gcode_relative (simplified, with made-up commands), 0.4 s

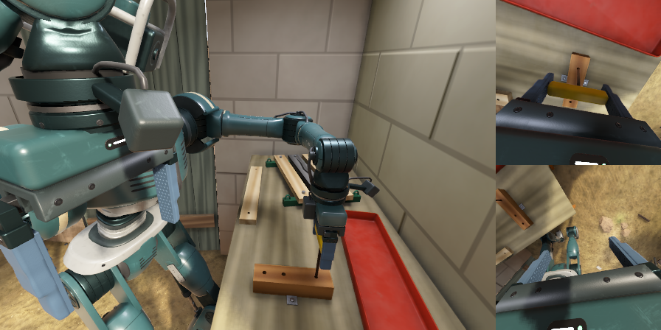R 320 -252 1161, 0 0 -100, 0 -100 0, 110. L 478 61 957, 2 1 -100, 31 -95 -1, 89. Base. Camera 496 -360 1322, -38 83 -41, 91 42 0

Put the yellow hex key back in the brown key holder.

T2 G91 G1 X0.4 Y0.3 Z-9.1 A0.0 B0.0 C0.0 S79.5
